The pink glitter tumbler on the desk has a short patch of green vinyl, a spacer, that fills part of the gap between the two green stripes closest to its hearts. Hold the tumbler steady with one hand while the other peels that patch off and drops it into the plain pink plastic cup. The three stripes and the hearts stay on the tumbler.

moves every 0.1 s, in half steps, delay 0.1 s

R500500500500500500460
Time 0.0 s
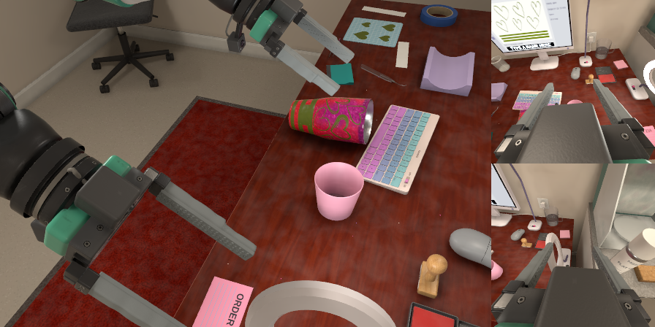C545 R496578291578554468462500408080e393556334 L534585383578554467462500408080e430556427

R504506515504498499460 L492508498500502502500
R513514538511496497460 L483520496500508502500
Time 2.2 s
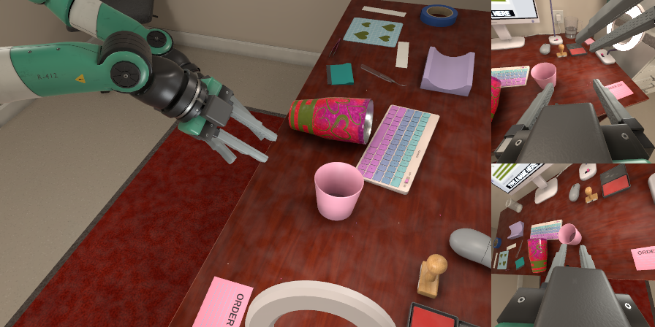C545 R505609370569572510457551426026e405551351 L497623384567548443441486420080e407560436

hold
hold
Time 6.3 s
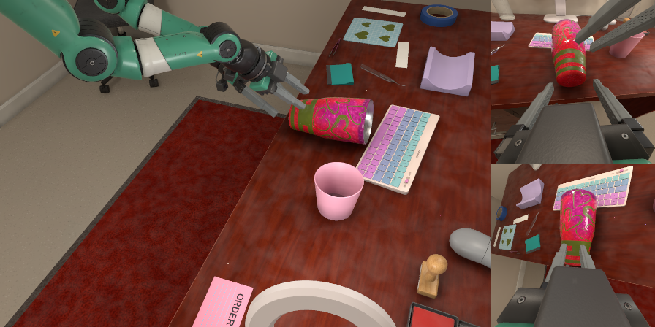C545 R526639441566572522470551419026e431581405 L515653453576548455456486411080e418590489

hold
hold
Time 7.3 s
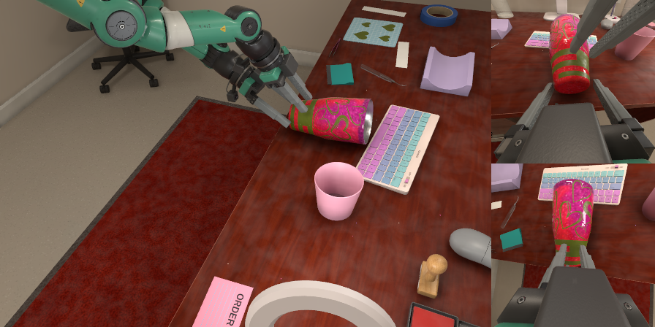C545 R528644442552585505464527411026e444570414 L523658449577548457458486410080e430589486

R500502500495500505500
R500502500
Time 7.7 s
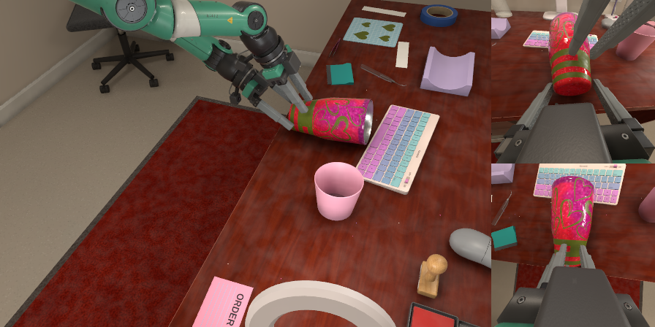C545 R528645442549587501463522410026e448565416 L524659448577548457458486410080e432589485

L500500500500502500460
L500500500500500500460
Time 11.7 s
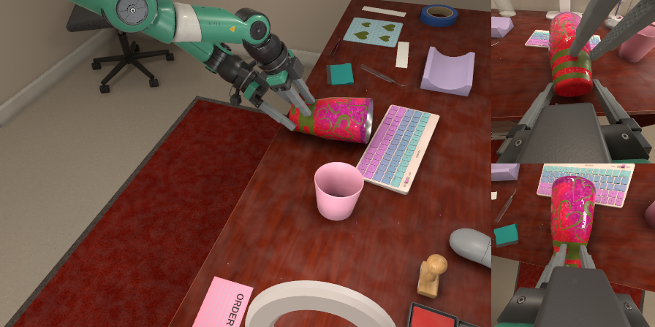C545 R530646441550586508470526408026e449565414 L525659447578548460461486409076e433589485

R493510480
R493510480
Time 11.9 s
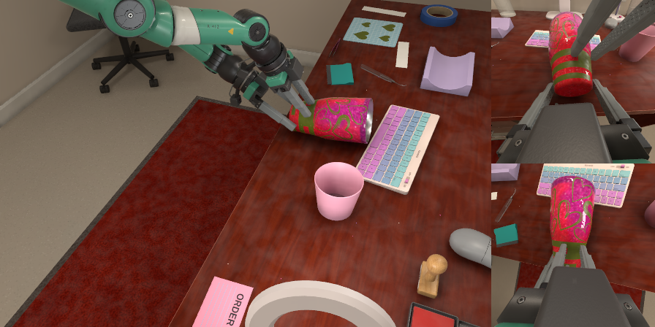C545 R529646440550586508470526408026e448567413 L525659447578548460461487409076e433589485

R494508482
R491506486500500500500
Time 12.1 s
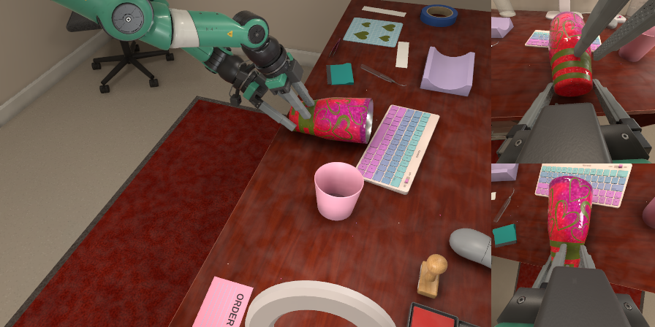C545 R529647439550586508470526408026e447568412 L525659447578548460461487409076e433589485

R491500487509498498500
R490494489518498494500
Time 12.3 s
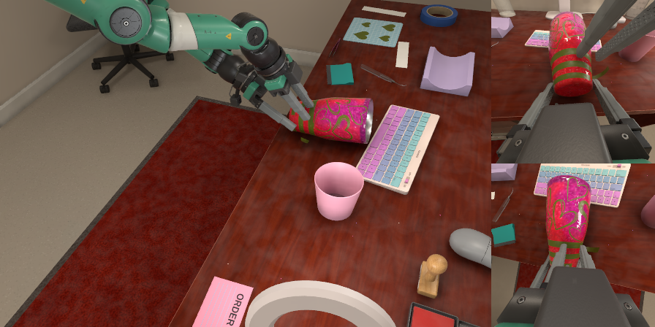C545 R529647438550586508470526408026e447569412 L525659447578548460461487409076e433589485

R496490493516498494500
hold
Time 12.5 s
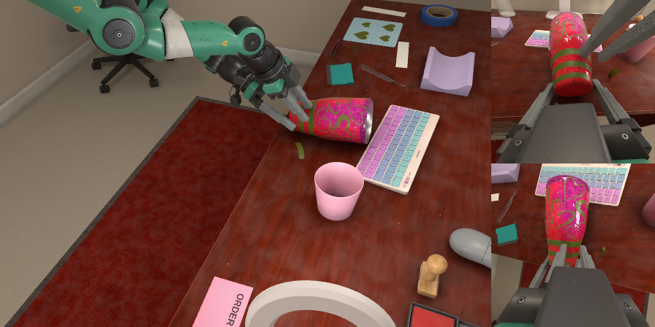C545 R528646437551585513471532410026e444572409 L525659447578548460461486409076e433589485

hold
hold
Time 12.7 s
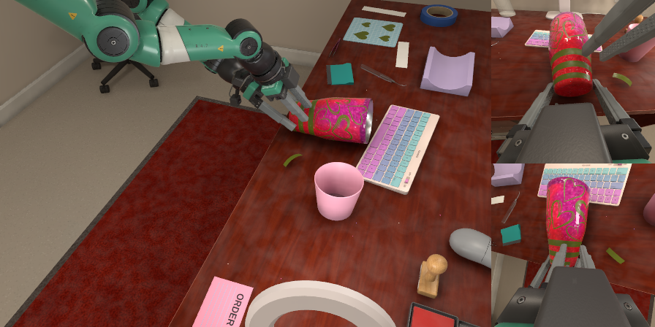C545 R528646437552584515472534410026e441574407 L525659447578548460461486409076e433589485

hold
R498500500
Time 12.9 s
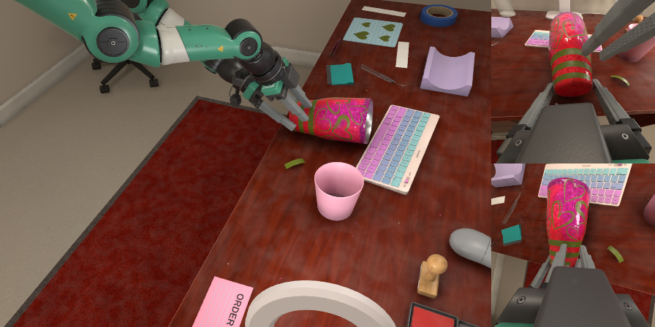C545 R528646437552584516472534410026e441574407 L525659447578548460461486409076e433589485

hold
hold
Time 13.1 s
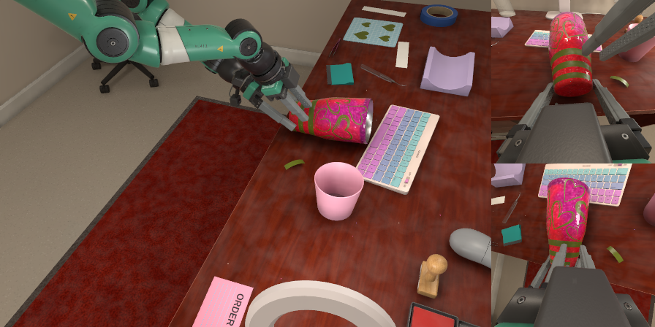C545 R528646437552584516472534410026e441575407 L525659447578548460461486409076e433589485

hold
hold
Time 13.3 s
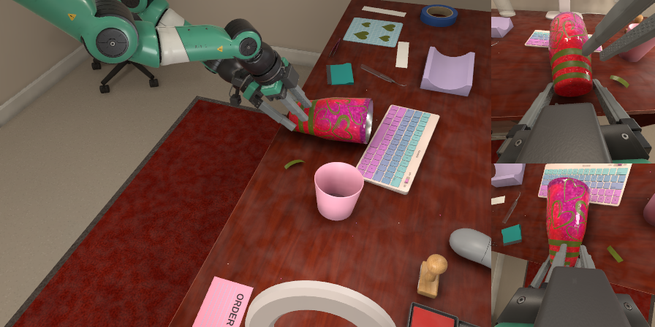C545 R528646437552584515472534410026e441575407 L525659447578548460461486409076e433589485

hold
hold
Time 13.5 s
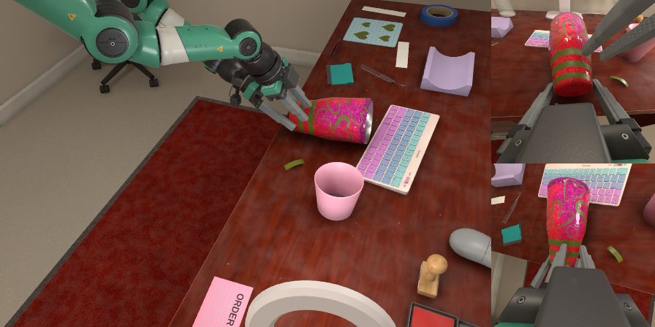C545 R528646437552584515472534410026e441575407 L525659447578548460461486409076e433589485

hold
R496496485499494498500
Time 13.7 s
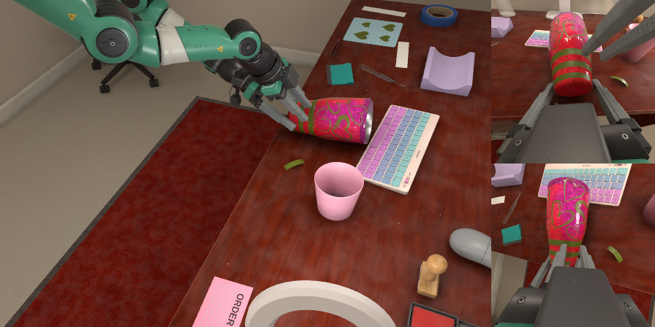C545 R528646437552584515472534410026e441575407 L525659447578548460461486409076e433589485

R489494469495486497500
R483498453489474493500
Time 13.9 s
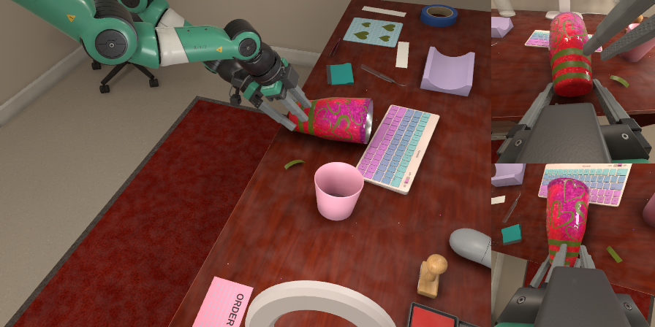C545 R527645435552584516473534410026e441575407 L525659447578548459461486409076e433589485

R478502447485466492500
R475508449483462492500
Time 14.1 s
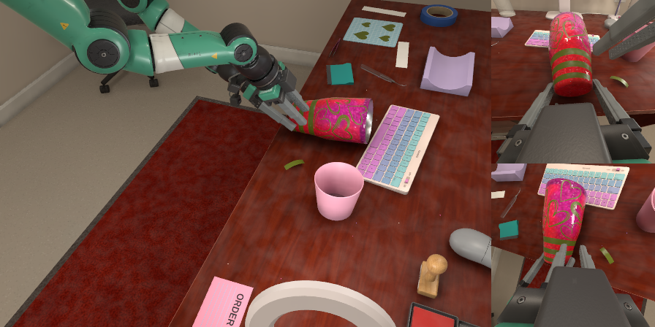C545 R526645431553583517481531407026e438578404 L525659447578548460461486409076e433589485

R475510451484460490500
R474514455482460489500
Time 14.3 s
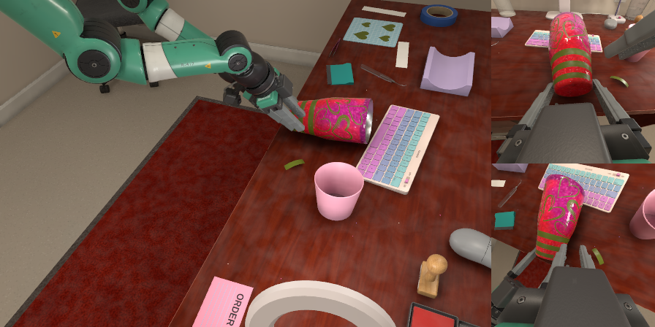C545 R524646427553583519492527404026e435580401 L525659447578548460461486409076e433589485

R475516459482460488500
R474518461482460488500
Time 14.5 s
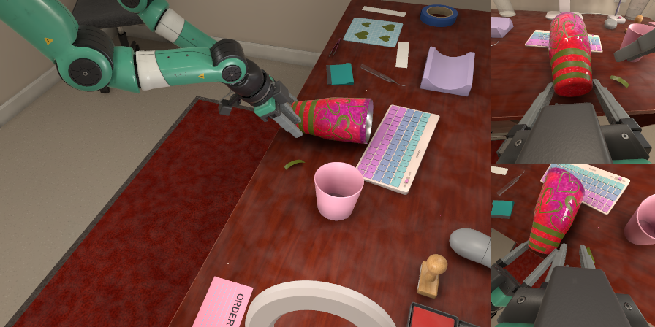C545 R521647423553582521504522403026e432582399 L525659447578548460461486409076e433589485

R476520463482460488500
R478524464481460485500
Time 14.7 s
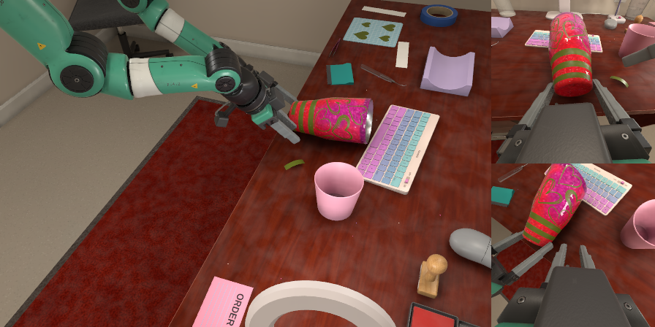C545 R519648420553581523516517403026e429583397 L525659447578548460461486409076e433589485

R479528468481462483500
R482534471483466486500
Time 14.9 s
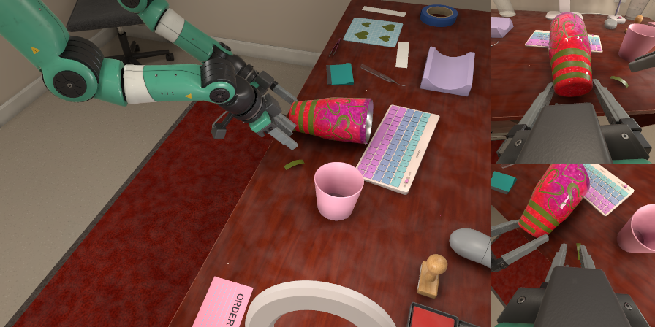C545 R517650417554580525528511405026e427584395 L525659447578548460461486409076e433589485

R487538476484474488500
R492538484490482491500
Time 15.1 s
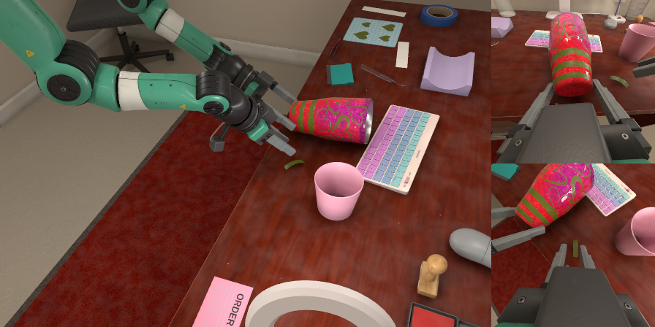C545 R516653415555579527537506407026e425585394 L525659447578548460461486409076e433589485

R494532490493490494500
R497522495
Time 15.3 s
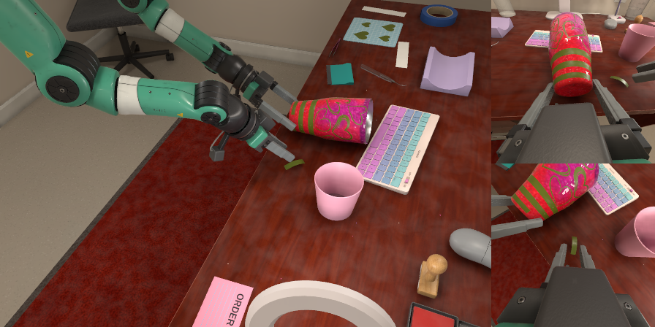C545 R515657414555579527542502409026e425585393 L525659447578548460461486409076e433589485

R500512498
hold
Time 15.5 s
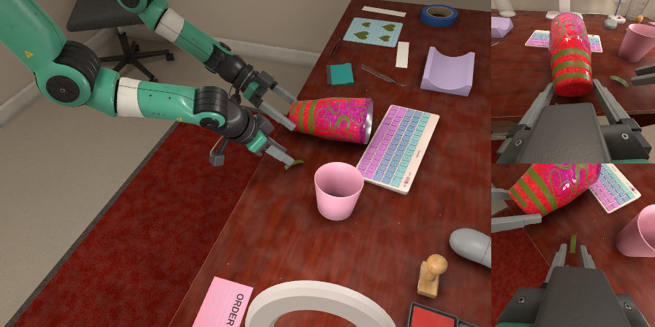C545 R515658413556579527543501410026e425585393 L525659447578548460461486409076e433589485

R500502500
hold
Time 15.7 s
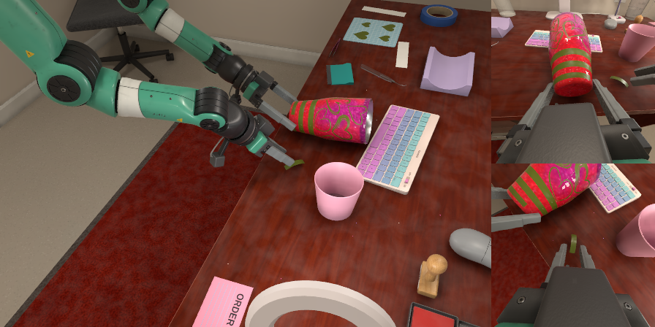C545 R515659413556579527543500410026e425585393 L525659447578548460461486409076e433589485

hold
hold
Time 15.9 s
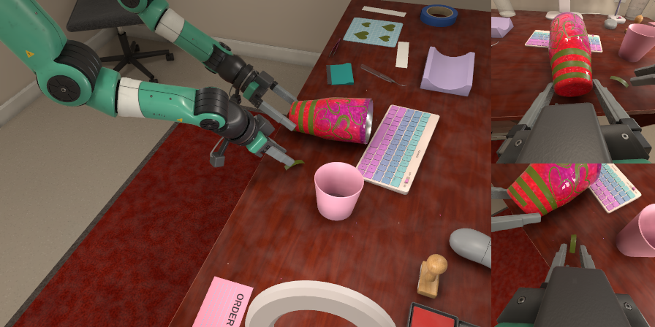C545 R515659413556579527543500410026e425585393 L525659447578548460461486409076e433589485

hold
hold
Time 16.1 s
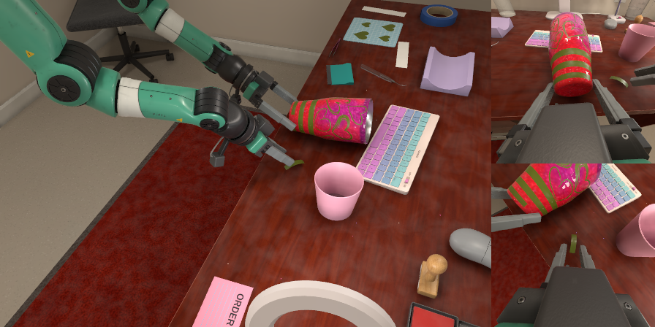C545 R515659413556579527543500410026e425585393 L525659447578548460461486409076e433589485

hold
hold
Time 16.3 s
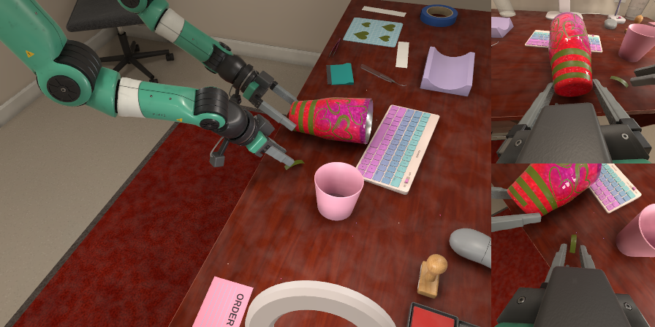C545 R515659413556579527543500410026e425585393 L525659447578548460461486409076e433589485

hold
hold
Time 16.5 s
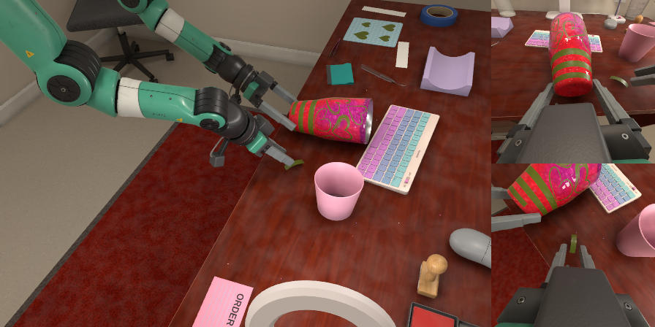C545 R515659413556579527543500410026e425585393 L525659447578548460461486409076e433589485

hold
hold
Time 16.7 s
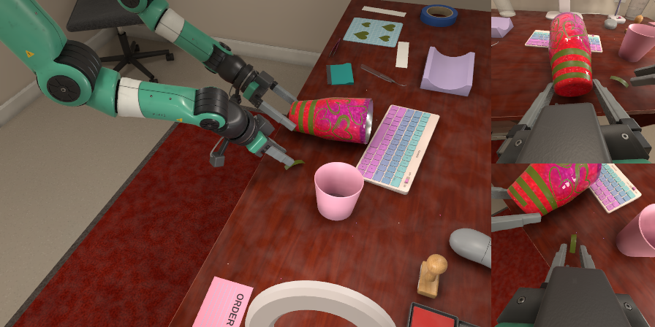C545 R515659413556579527543500410026e425585393 L525659447578548460461486409076e433589485

hold
hold
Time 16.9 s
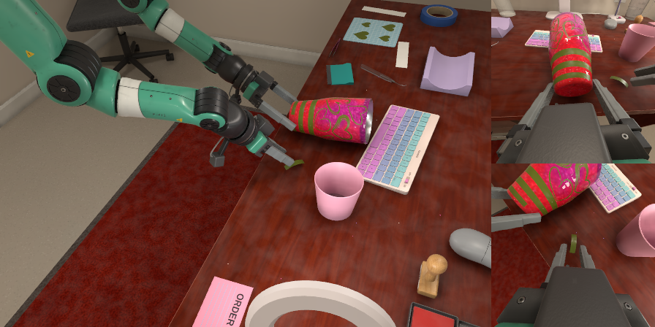C545 R515659413556579527543500410026e425585393 L525659447578548460461486409076e433589485

hold
hold
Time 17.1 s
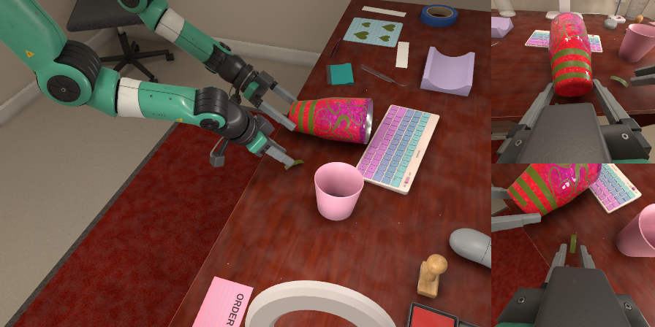C545 R515659413556579527543500410026e425585393 L525659447578548460461486409076e433589485

hold
hold
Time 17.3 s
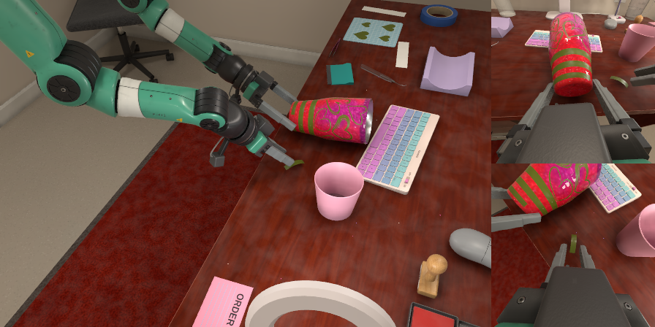C545 R515659413556579527543500410026e425585393 L525659447578548460461486409076e433589485

hold
hold
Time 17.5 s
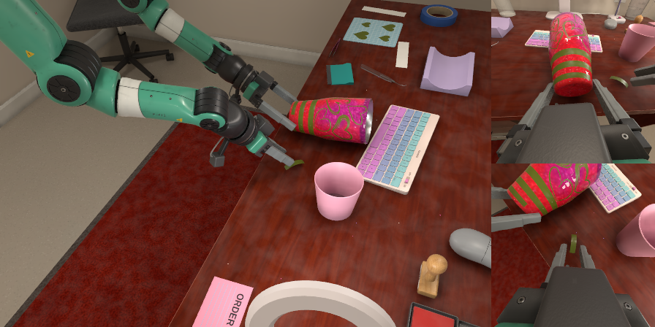C545 R515659413556579527543500410026e425585393 L525659447578548460461486409076e433589485

hold
hold
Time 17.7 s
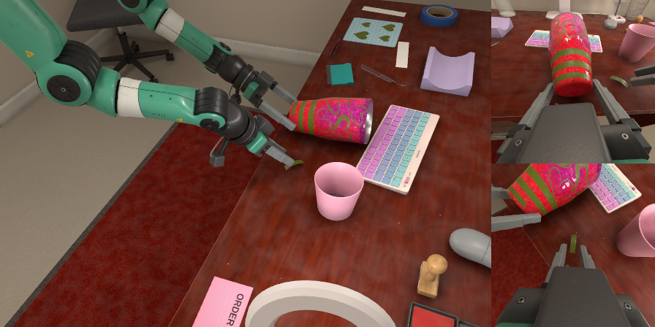C545 R515659413556579527543500410026e425585393 L525659447578548460461486409076e433589485

hold
hold
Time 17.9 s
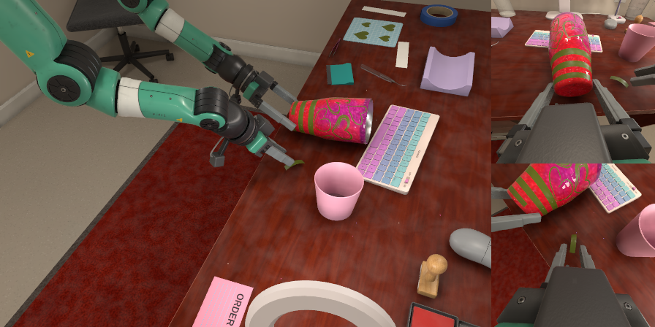C545 R515659413556579527543500410026e425585393 L525659447578548460461486409076e433589485

R502516500
R504530501
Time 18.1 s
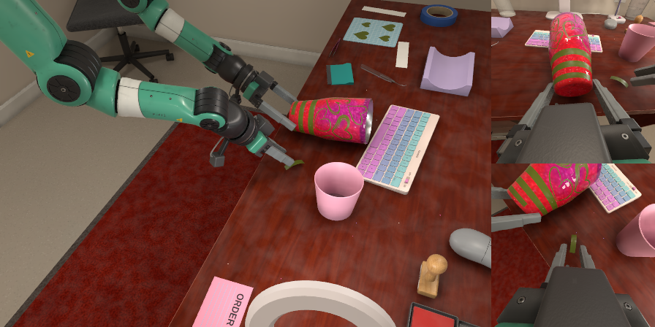C545 R515659413556579527543500410026e425585393 L525659447578548460461486409076e433589485

R508536502
R509532504
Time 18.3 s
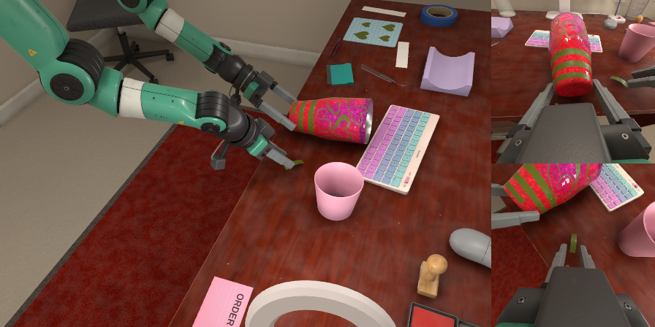C545 R515662413556579527543501410026e427584393 L525659447578548460461486409076e433589485

R507522504498500500500
R504514501
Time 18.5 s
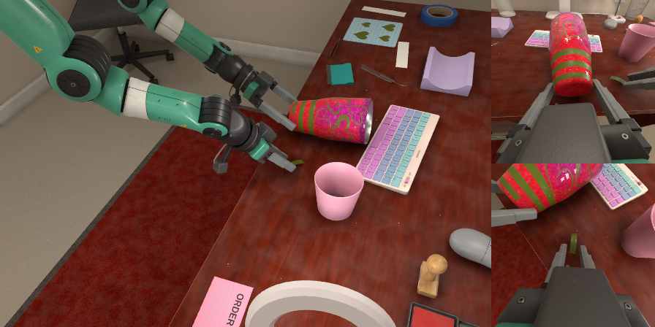C545 R516664414556579527543500410026e430583393 L525659447578548460461486409076e433589485

hold
hold
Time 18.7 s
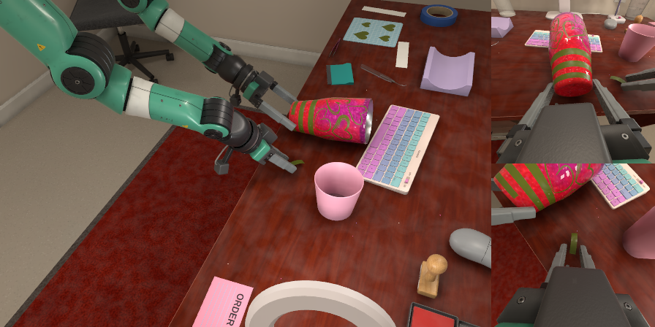C545 R517665414556579526543500410026e432582394 L525659447578548460461486409076e433589485

hold
R500500500500500500497
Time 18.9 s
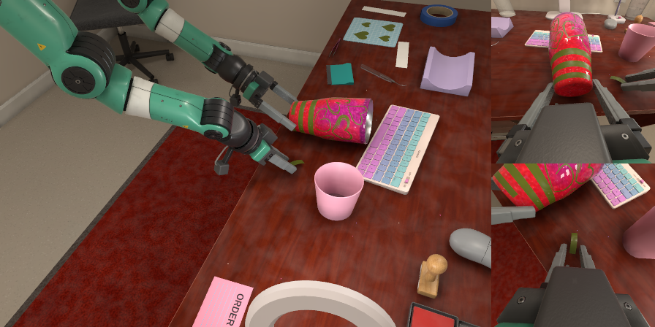C545 R516665414556579526543500410026e432582394 L525659447578548460461486409076e433589485

hold
hold
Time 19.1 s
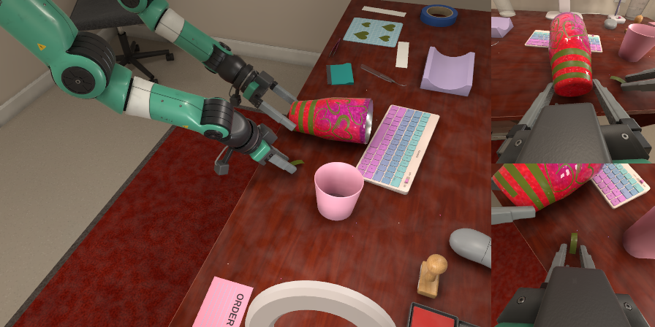C545 R516665414556579526543500410025e432582394 L525659447578548460461486409076e433589485

R500500500500500500497
hold
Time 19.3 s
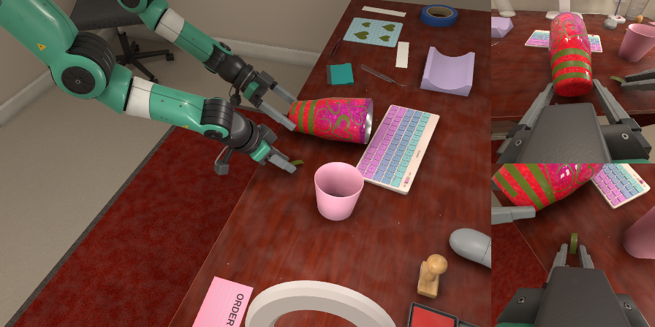C545 R516665414556579526543500410020e432582394 L525659447578548460461486409076e433589485

R500500500500500500497
hold
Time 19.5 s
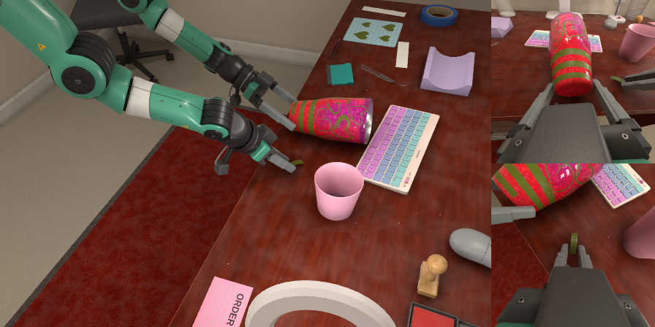C545 R516665414556579526543500410017e432582394 L525659447578548460461486409076e433589485

R500500500500500500497
hold
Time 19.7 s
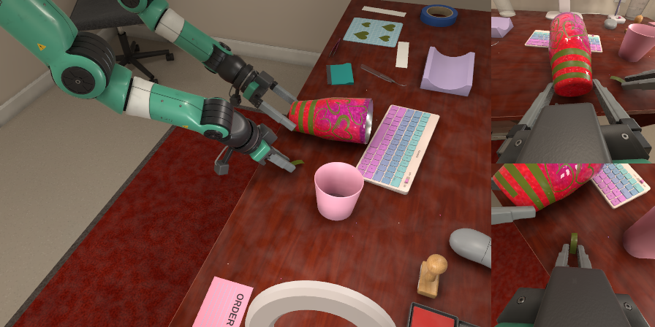C545 R516665414556579526543500410014e432582394 L525659447578548460461486409076e433589485

R500500500500500500497
hold
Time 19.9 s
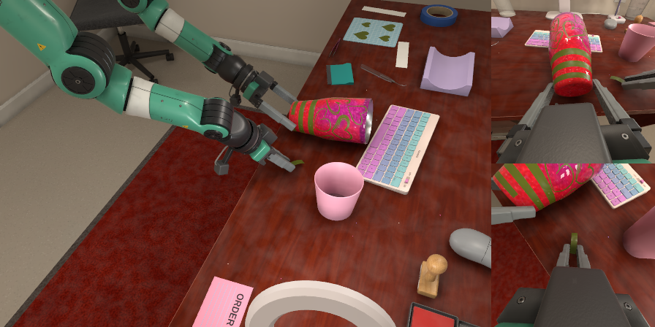C545 R516665414556579526543500410012e432582394 L525659447578548460461486409076e433589485

R500500500500500500497
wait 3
R500490500
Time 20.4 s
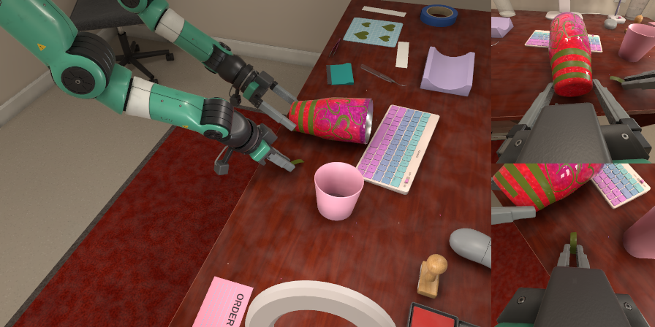C545 R516665414556579526543500410012e432582394 L525659447578548460461486409076e433589485

R500480498
R495468497
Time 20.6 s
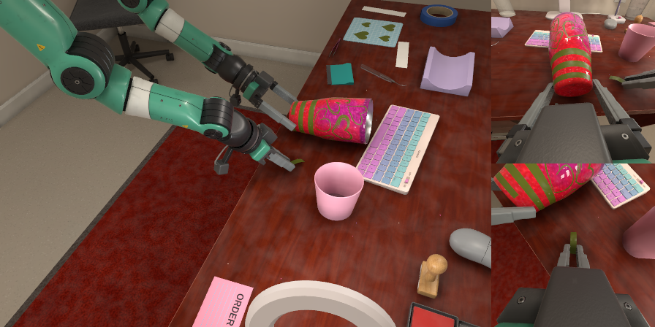C545 R516665414556579526543500410012e431582394 L525659447578548460461486409076e433589485

R489462493
R489468493
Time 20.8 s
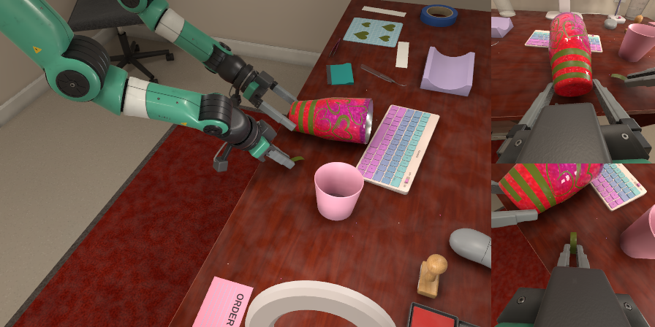C545 R516662414556579526543500410012e429583393 L525659447578548460461486409076e433589485

hold
hold
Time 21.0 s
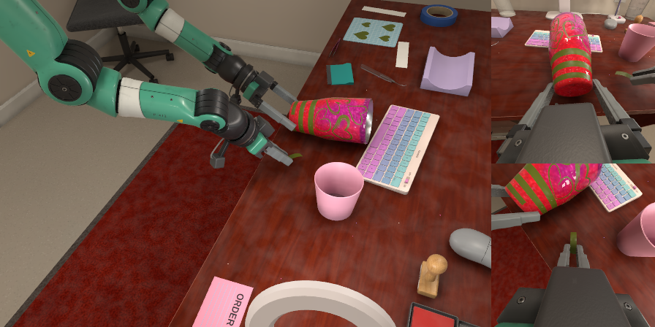C545 R515659413556579526543500410012e426585393 L525659447578548460461486409076e433589485

hold
hold
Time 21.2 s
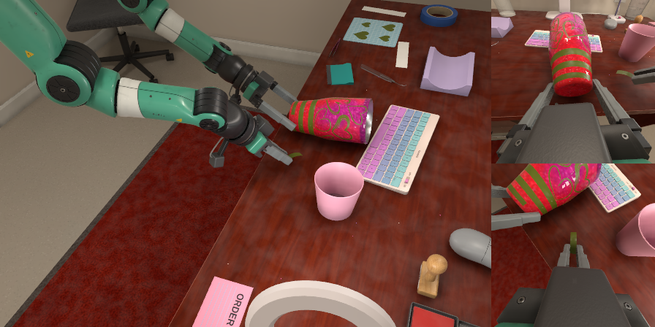C545 R515659413556579526543500410012e425585393 L525659447578548460461486409076e433589485

R504478501501500496500
R509454496502504492500
R518424486503510488500
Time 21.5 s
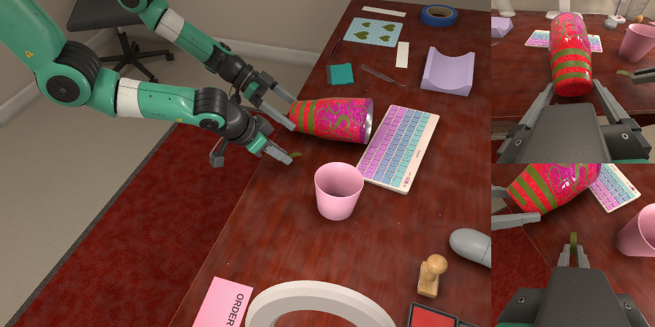C545 R515658413556579526543500410012e425585393 L525659447578548460461486409076e433589485

R526406469503518486500
R535406451503528486500
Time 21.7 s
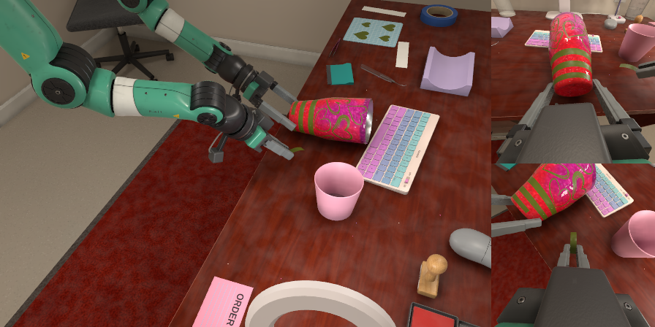C545 R516653412559577526541499409012e422586393 L525659447578548460461486409076e433589485

R542414436503534486500
R547434425503538488500
